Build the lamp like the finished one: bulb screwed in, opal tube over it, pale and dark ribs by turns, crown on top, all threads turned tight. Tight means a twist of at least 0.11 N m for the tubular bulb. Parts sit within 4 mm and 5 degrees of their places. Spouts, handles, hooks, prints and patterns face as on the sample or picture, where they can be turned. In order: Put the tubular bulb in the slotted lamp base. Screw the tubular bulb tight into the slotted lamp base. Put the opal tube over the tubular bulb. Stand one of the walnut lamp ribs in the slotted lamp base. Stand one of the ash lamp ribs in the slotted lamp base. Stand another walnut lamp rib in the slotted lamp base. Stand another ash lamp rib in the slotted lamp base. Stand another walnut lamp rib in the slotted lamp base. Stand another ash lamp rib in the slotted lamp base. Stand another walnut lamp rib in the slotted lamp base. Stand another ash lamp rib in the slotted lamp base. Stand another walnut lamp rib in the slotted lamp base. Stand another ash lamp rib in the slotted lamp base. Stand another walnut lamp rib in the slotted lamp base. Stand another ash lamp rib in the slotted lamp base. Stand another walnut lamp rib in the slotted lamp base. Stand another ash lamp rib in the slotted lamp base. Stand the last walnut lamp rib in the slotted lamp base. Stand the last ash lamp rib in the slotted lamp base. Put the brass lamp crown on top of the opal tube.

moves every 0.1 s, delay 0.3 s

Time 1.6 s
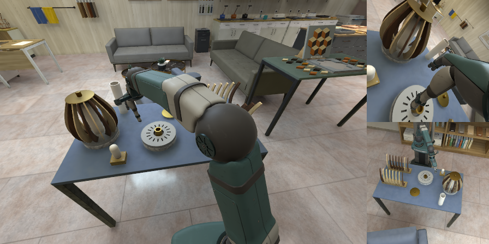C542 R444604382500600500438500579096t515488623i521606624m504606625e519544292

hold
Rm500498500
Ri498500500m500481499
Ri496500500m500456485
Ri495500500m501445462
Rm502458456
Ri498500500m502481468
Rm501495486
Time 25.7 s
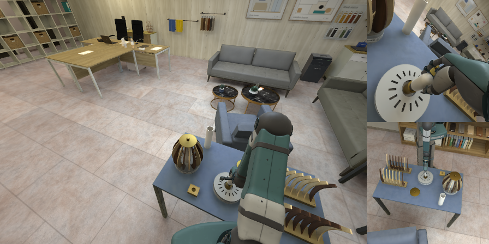C542 R579718359500600500538500592014t502527624i527566626m506544569e571578330

Rt504499500i496500500
Rt502496500i498502500
Rt501495500i499504500
Rt497496500i503502500
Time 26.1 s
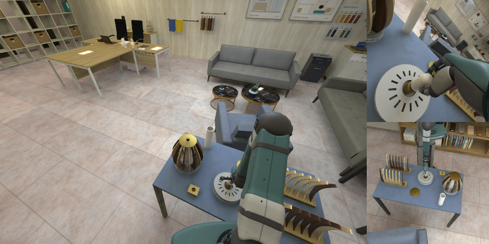C542 R579719359500600500538500592019t513524624i517570625m506544569e571578330

R501501500t489499500i510499500
Rt483505500i517494500
R500500500t482509500i517491500
Rt490510500i510491499
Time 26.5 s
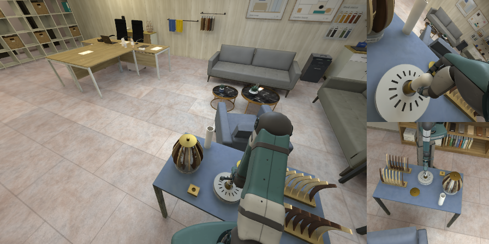C542 R579718359500600500538500592025t515519624i515574626m506544569e571578330

Rt500512499i500490498
Rt508514499i493487497
Rt510513499i492487497
Rt511507500i493490497
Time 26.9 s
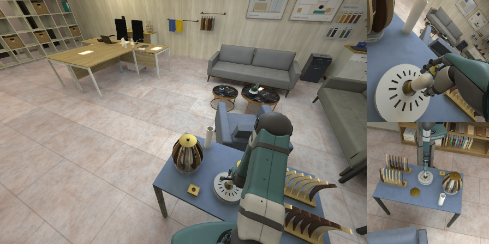C542 R579719359500600500538500592015t495525624i534566626m506544569e571578330

Rt511507500
Rt512506499i492491497
Rt513507498i491491496
Rt514508497i491491496
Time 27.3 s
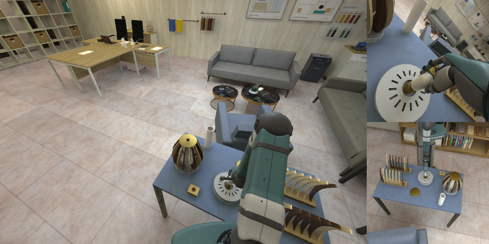C542 R579719359500600500538500592008t497531624i532563625m506544569e571578330

Rt514510497i491490496
Rt513511497i492488497
Rt511512497i493487497
Rt509513497
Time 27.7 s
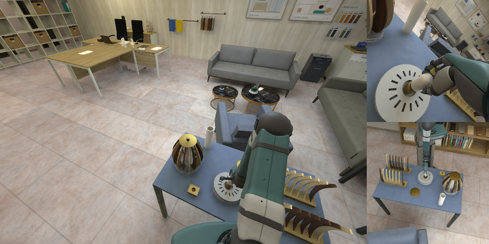C542 R579719359500600500538500592015t504526624i525568626m506544569e571578330

Rt503498499i498501499
Rt500495500i500503500
Rt498495500i502503500
Rt492497500i508501500
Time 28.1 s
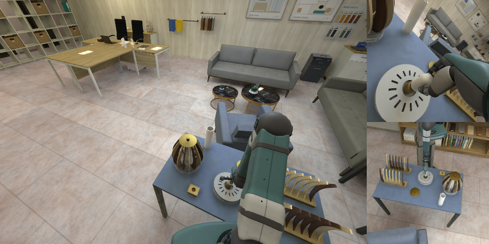C542 R579719359500600500538500592019t515524624i515571626m506544569e571578330

Rt484502500i514496500
Rt481508500i517492500
Rt486510500i513491500
Rt496511500i505490499
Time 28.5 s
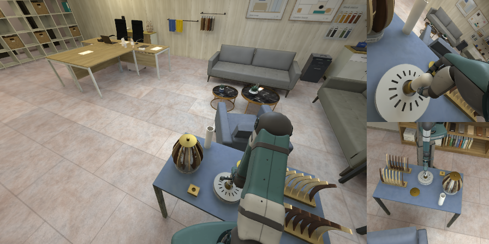C542 R579719359500600500538500592025t513519624i517574626m506544569e571578330

Rt506513500i496488498
Rt510514499i492487497
Rt511508499i493490497
Rt511507499i493491497
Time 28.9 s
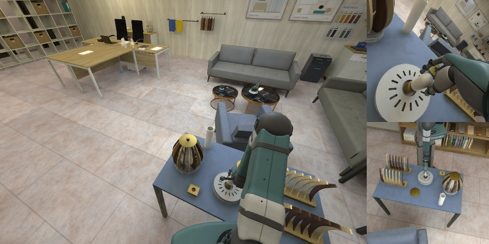C542 R579719359500600500538500592012t495527624i534565626m506544569e571578330

Rt512506499i493491496
Rt513507498i492491496
R500500499t513508498i491491496
Rt514509497i491491496
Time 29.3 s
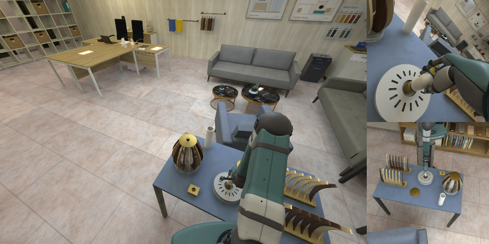C542 R579719359500600500538500592009t498530624i532563626m506544569e571578330

Rt513510497i491490496
Rt512512497i492488497
Rt510513497
Rt504499500i497500500
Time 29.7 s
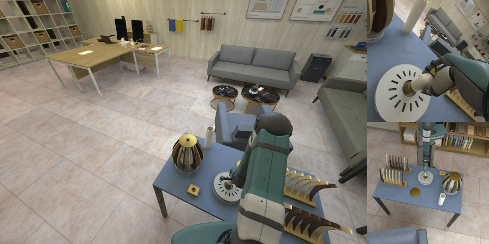C542 R579719359500600500538500592016t506525624i524568625m506544569e571578330

Rt501495500i499503500
Rt500495500i500503500
Rt495496500i505502500
Rt488500500i512498500
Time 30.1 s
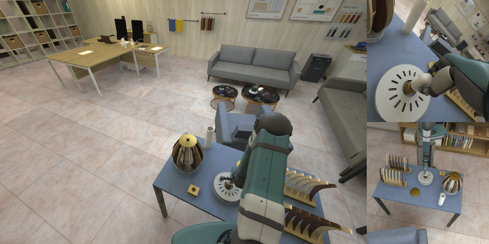C542 R579719359500600500538500592019t515523624i515571626m506544569e571578330

Rt482506500i517493500
Rt483509500i516491500
Rt492510499i508491499
Rt502512499i499489498
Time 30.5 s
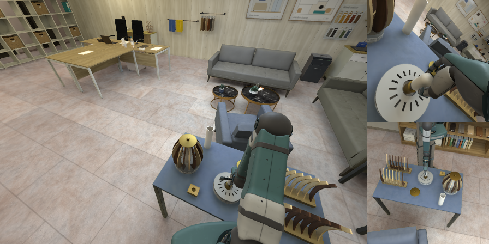C542 R579719359500600500538500592026t510519624i520574626m506544569e571578330

Rt509514499i493487497
Rt511509500i492489497
Rt511507500
Ri492491497
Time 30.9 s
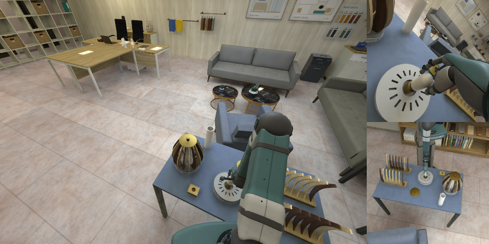C542 R579719359500600500538500592009t496530624i534563625m506544569e571578330

Rt512507499i492491497
Rt512508498i491491496
Rt513509497i491490496
Rt513510497i491489496
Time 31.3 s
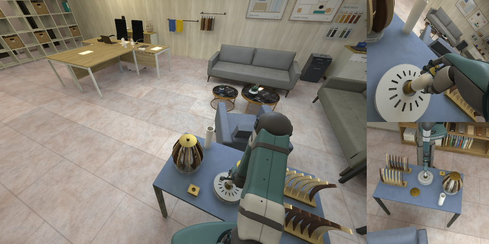C542 R579719359500600500538500592010t499529624i531564625m506544569e571578330

Rt512511496i492488496
Rt511512496
R500500499t504499500i496499500
Rt501497500i498501500
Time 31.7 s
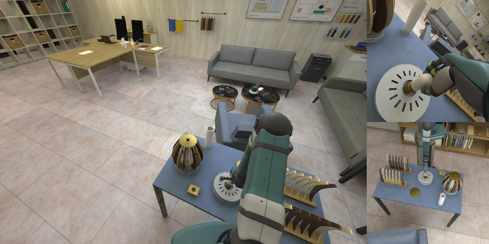C542 R579719359500600500538500592017t508524624i522569626m506544569e571578330

Rt500495500i499504500
Rt498496500i502502500
Rt491499500i509500500
Rt484504500i516495500
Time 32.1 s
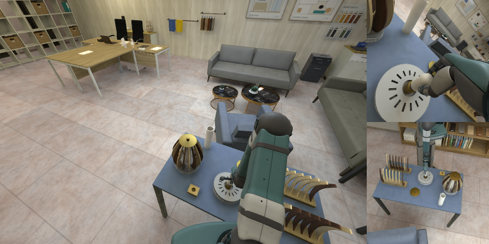C542 R579719359500600500538500592021t515522624i515572626m506544569e571578330

Rt482508500i518491500
Rt488510500i511491500
Rt498511500i502490499
Rt507513499i494488497
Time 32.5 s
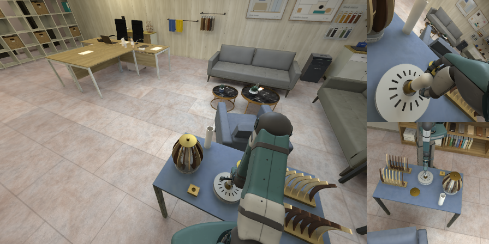C542 R579719359500600500538500592024t506520624i523573626m506544569e571578331

Rt510513499i492487496
Rt511507500i493490497
hold
R501500500t512506499i493491497
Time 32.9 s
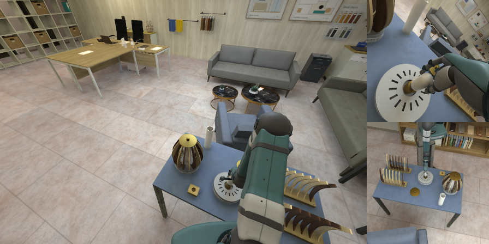C542 R579719359500600500538500592008t497531624i533563625m506544569e571578330

Rt513507498i492491496
Rt514508497i491491496
Rt514509497i491490496
Rt513511497i491489496
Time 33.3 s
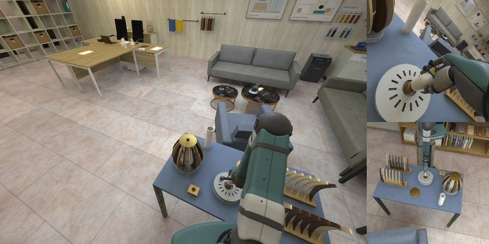C542 R579719359500600500538500592010t500529624i531564626m506544569e571578330

Rt512512497i493488497
Ri495487497
Rt503498500i497501500
Rt501495500i499503500
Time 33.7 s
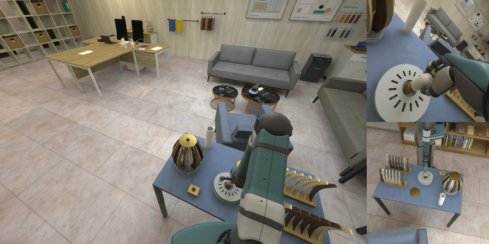C542 R579719359500600500538500592018t509524624i521569626m506544569e571578331

Rt499495500i501503500
Rt493497500i506501500
R500500500t485501500i513498500
Rt481507499i517493499
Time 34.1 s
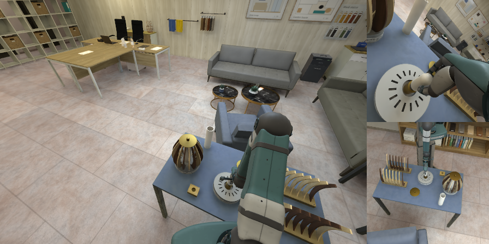C542 R579719359500600500538500592022t515522624i514572626m506544569e571578331

Rt484509499i514492499
Rt494510500i506490499
Rt504512500i498488499
Rt510514499i493486497
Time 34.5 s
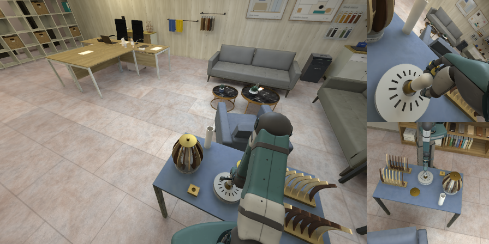C542 R579719359500600500538500592022t502521624i527572626m506544569e571578331

Rt512509500i493489498
Rt511507500i493491497
Rt511507500i492491497
Rt512507498i492491496
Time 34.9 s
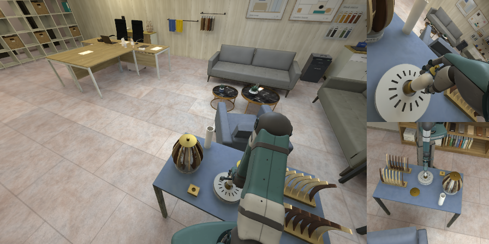C542 R579719359500600500538500592007t497531624i533562625m506544569e571578331

Rt513508498i491491496
Rt514509497i491491496
Rt514510497i491490496
Rt513512497i493488497
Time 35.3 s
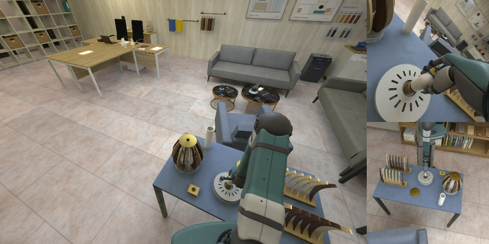C542 R579719359500600500538500592012t500528624i529565626m506544569e571578331

Rt511513497i495487497
Rt504499500i496500500
Rt502496500i498502500
Rt500495499i499504499
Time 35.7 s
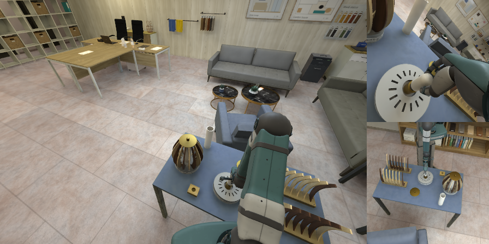C542 R579719359500600500538500592019t511524624i519570625m506544569e571578331

R500500499t497496499i503502499
Rt489500500i510499500
Rt483505500i517495500
Rt482509500i517491500
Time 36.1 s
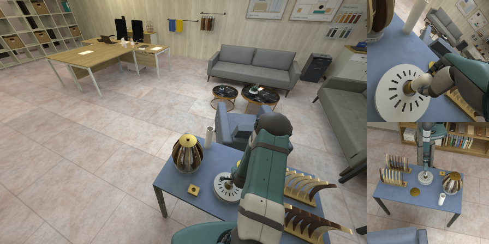C542 R579719359500600500538500592023t515520624i515573626m506544569e571578331

Rt490510500i510491500
Rt500511500i501489499
Rt508513500i493487498
Rt510513499i492487497
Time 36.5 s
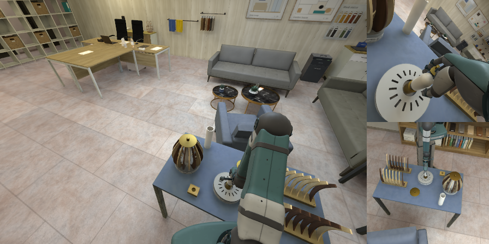C542 R579719359500600500538500592020t498523624i531570625m506544569e571578331

Rt511507500i493490497
Ri493491497
Rt512506499i492491496
Rt513507498i491491496
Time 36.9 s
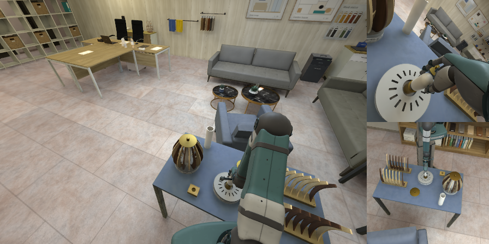C542 R579719359500600500538500592007t497531624i532562626m506544569e571578331

Rt514508497i491491496
Rt514509497i491490496
Rt513511497i492488496
Rt511512497i494487497
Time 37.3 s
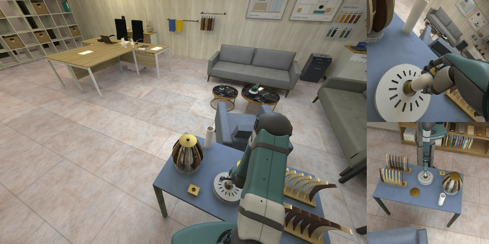C542 R579719359500600500538500592013t502527624i528566626m506544569e571578331

Rt509513497
Rt502497500i497501500
Rt501494499i499503499
R500500499t498495499i501503499
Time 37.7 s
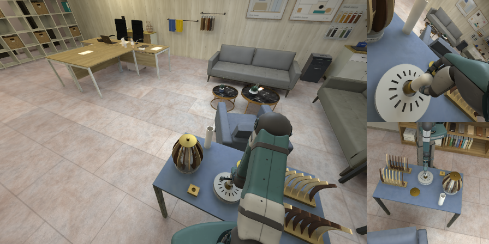C542 R579719359500600500538500592019t513524624i517570625m506544569e571578331

Rt492497500i508501500
Rt485503500i515496500
Rt482508500i518492500
Rt486510500i513490500
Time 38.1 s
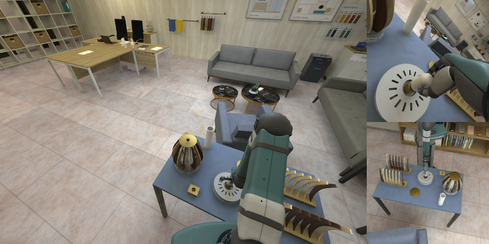C542 R579719359500600500538500592025t515520624i515574625m506544569e571578331

Rt495510500i504490499
Rt505512500i496488498
Rt510514499i492487497
R500500500t511508500i492490497
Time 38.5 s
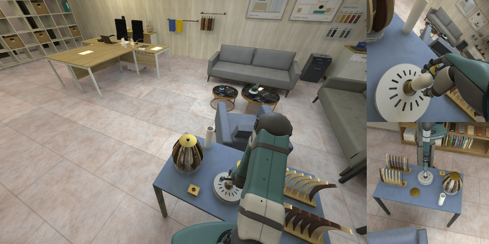C542 R579719359500600500538500592016t496525624i534568625m506544569e571578331

Rt511507500
Rt511506499i492491497
Rt512507498i492491496
Rt513508497i491491496
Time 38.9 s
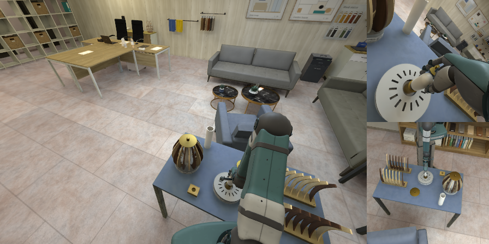C542 R579719359500600500538500592007t498531624i532563625m506544569e571578331

Rt513509497i491490496
Rt513511497i491489496
Rt512512497i493488497
Rt510513497
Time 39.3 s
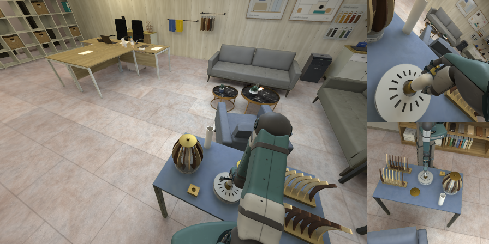C542 R579719359500600500538500592014t503526624i527567625m506544569e571579331

Rt504499500i497500500
Rt501495500i498503500
Rt499495500i499503500
Rt495496499i505502499
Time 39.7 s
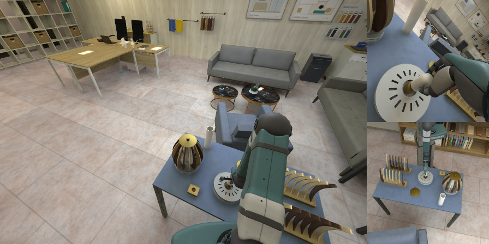C542 R579720359500600500538500592019t514524624i516571626m506544569e571579331

Rt487500500i512498500
Rt482506500i517494500
Rt483509500i515491500
Rt492510499i508491499
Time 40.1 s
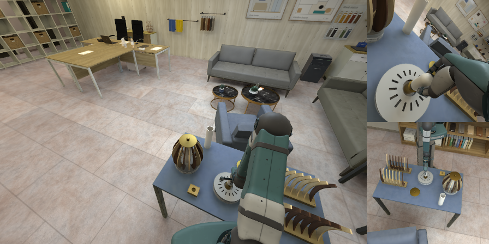C542 R579719359500600500538500592025t514519624i516574625m506544569e571578331

Rt502512499i499489498
Rt509514499i493487497
Rt512509501
Rt511507500i493490497
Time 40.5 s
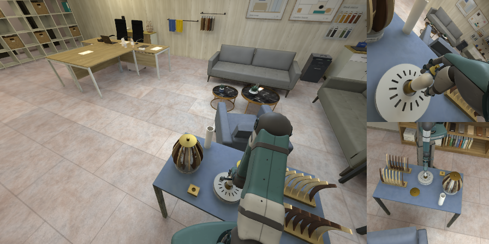C542 R579719359500600500538500592014t494526624i534566625m506544569e571578331

Rt511507499i493491497
R500501500t512507499i492491497
Rt512507498i491491496
Rt514508497i491491496
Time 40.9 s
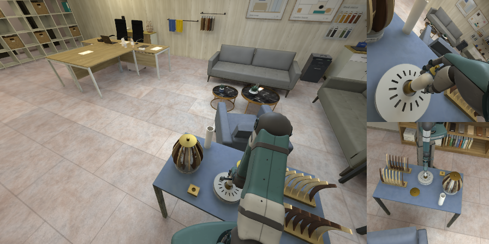C542 R579719359500600500538500592008t498530624i532563625m506544569e571578331

Rt514510497i491490496
Rt513511497i492488497
Rt511512497
Rt505499500i496500500
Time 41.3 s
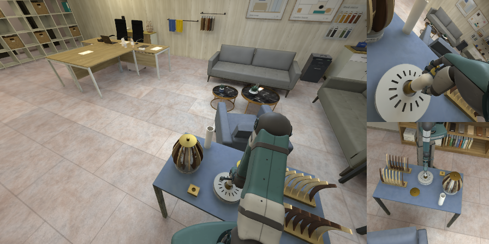C542 R579719359500600500538500592015t504526624i525568625m506544569e571579331

Rt502497500i498502500
Rt501495500i499504500
Rt498496500i502502500
Rt491498500i509500500
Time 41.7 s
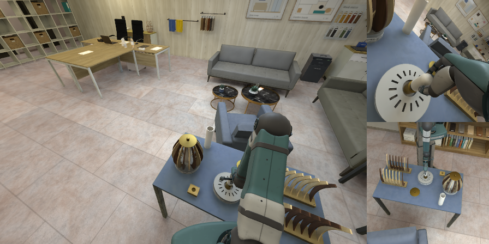C542 R579719359500600500538500592019t514523624i515571626m506544569e571579331

Rt484504500i516495500
Rt482508500i518491500
Rt487510499i511491499
Rt498511500i502490499
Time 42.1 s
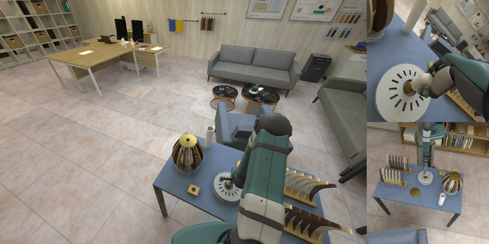C542 R579720359500600500538500592026t512519624i518574626m506544569e571579331

Rt507513499i494488497
Rt510513499i492487497
Rt511508500i493490497
Rt511507500
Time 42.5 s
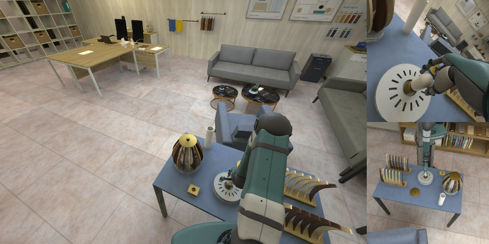C542 R579720359500600500538500592011t495528624i534564625m506544569e571579331

Rt512507500i492491497
Rt513507498i492491496
Rt514508497i491491496
Rt514509497i491490496
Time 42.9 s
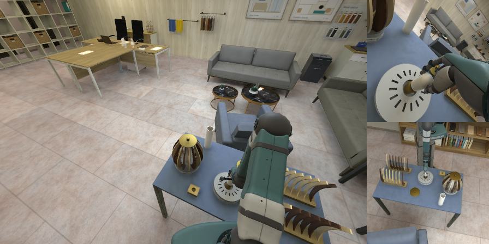C542 R579719359500600500538500592009t498530624i531563625m506544569e571579331

Rt513511497i491489496
Rt512512497i493488497
Ri496487497
Rt503498500i497501500
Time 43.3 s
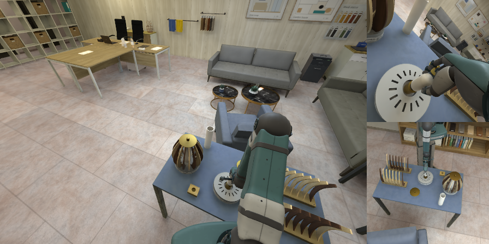C542 R579720359500600500538500592017t506525624i524568626m506544569e571579331

Rt501495500i498503500
Rt499495500i500503500
R500500499t494497500i506501500
Rt487502500i514497500
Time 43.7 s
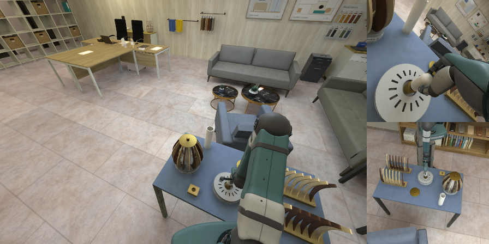C542 R579720359500600500538500592020t515523624i515571626m506544569e571579331

Rt482507499i518493499
Rt484509499i514491499
Rt493510500i506491499
Rt503512500i497489499
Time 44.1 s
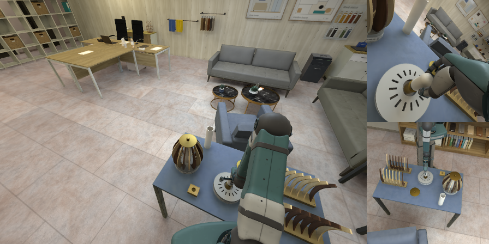C542 R579720359500600500538500592025t509519624i521573626m506544569e571579331

Rt510514499i493487497
Rt512508500i493489498
R500500500i493490497
Rt511506500i492491497
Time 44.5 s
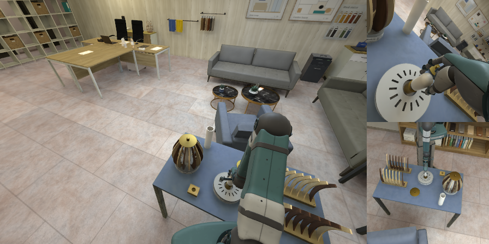C542 R579720359500600500538500592009t496530624i534563625m506544569e571579331

Rt512507499i492491497
Rt513508498i491491496
Rt514509497i491491496
Rt514510497i491490496
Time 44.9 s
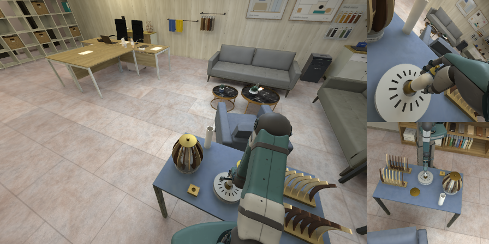C542 R579720359500600500538500592010t499529624i531564626m506544569e571579331

Rt513511496i493488496
Rt511512497i495487497
Rt504499500i496500500
Rt502496500i498502500
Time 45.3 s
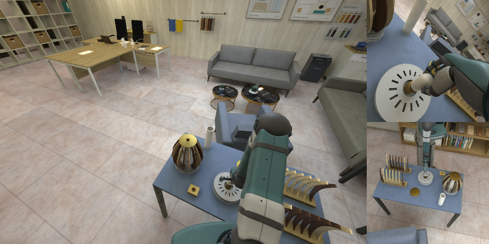C542 R579720359500600500538500592017t508525624i521569626m506544569e571579331

Rt501495500i500503500
Rt497496500i504502500
Rt489499500i511499500
Rt482505500i516495500
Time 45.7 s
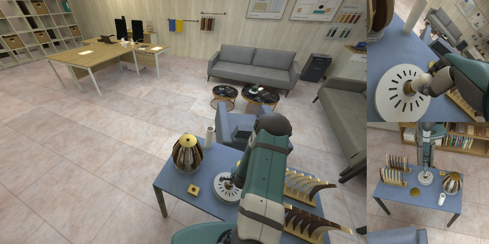C542 R579720359500600500538500592021t515522624i514572626m506544569e571579331

Rt482509499i516491499
Rt490510499i510491499
Rt500511500i501489499
Rt508513500i494487498
